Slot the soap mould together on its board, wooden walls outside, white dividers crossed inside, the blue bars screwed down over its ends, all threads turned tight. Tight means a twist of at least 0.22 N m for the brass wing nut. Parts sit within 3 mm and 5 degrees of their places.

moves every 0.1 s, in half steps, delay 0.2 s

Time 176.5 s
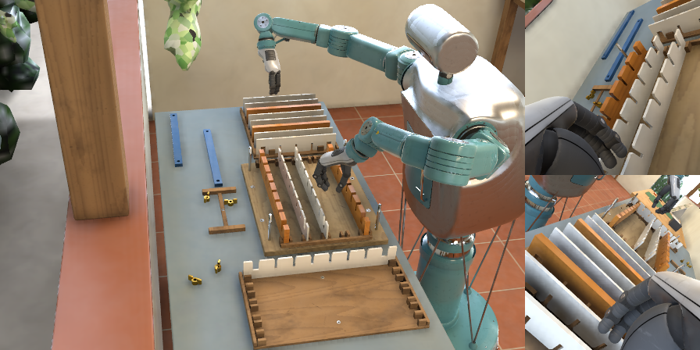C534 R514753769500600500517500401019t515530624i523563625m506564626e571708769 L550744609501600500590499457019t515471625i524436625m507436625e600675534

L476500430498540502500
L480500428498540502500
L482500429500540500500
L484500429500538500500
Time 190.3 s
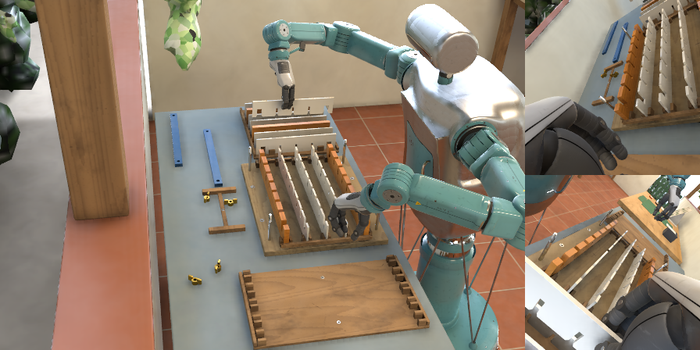C534 R523736705500600501517501401000t515539624i524553625m506554625e570705768 L554734550500600500576500435015t515469624i523438626m506438626e638699516

R514500386
R516500387
R516500387
R515500389e455490431
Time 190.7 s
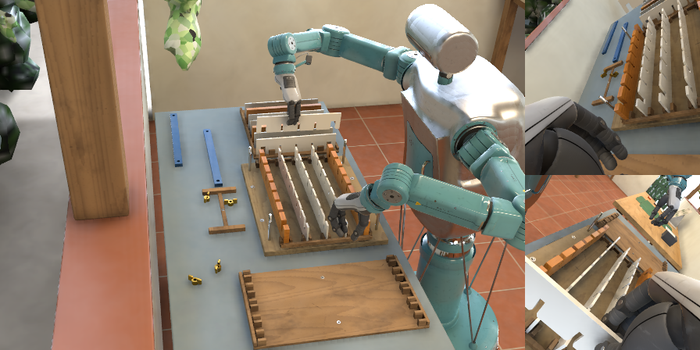C534 R526736681499600501517501401000t515539624i524553625m506554625e561704759 L554734550500600500576500435015t515469624i523438626m506438626e638699516

R515500389t504518493e457486423
R516498387e462488420
R516498387e465490415
R515500389498500502500e470490410
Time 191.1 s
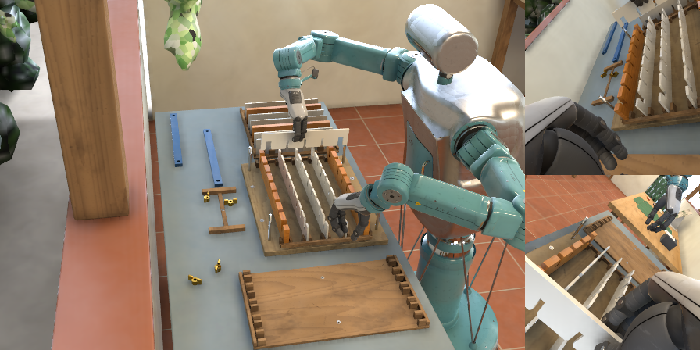C534 R530736655499600501517501401000t515539624i524553625m506554625e549702739 L554734550500600500576500435015t515469624i523438626m506438626e638699516

R513502388e477492407
R513500388e483490404
R515502389e490492402
R515508393e496496401
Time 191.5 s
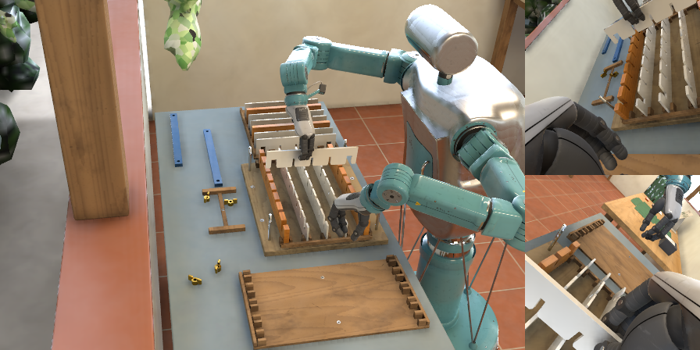C534 R533736634499600500517500401000t515539624i524553625m506554625e545700725 L554734550500600500576500435015t515469624i523438626m506438626e638699516

R512522404e502506413
R510536422e505514429
R506538450
R501530474
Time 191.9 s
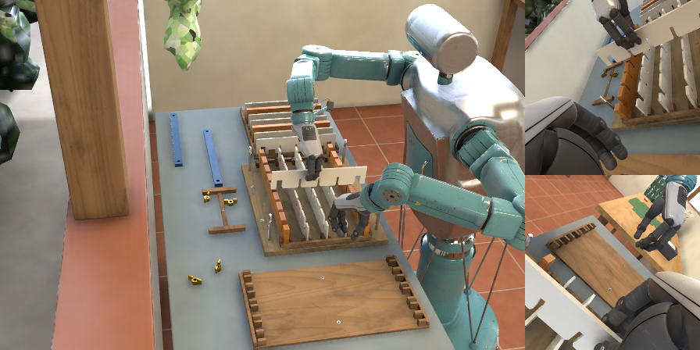C534 R536738611499600500517500401000t515539624i524553625m506554625e544699704 L554734550500600500576500435015t515469624i523438626m506438626e638699516

R500516492
R500506498
hold
hold
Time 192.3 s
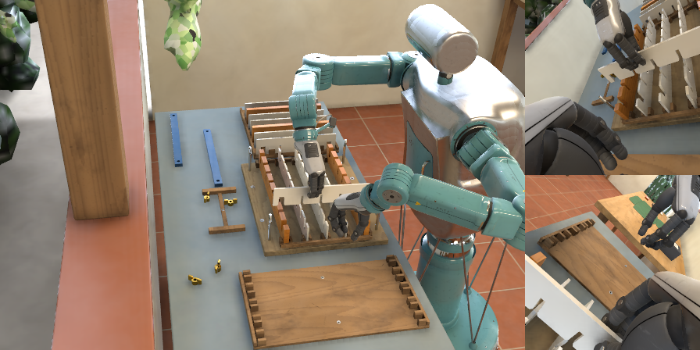C534 R537744604499600500517500401000t515539624i524553625m506554625e544702697 L554734550500600500576500435015t515469624i523438626m506438626e638699516

R498506502497500497500
R498512502495500495500
R498518502495500495500
R500524502497498495500
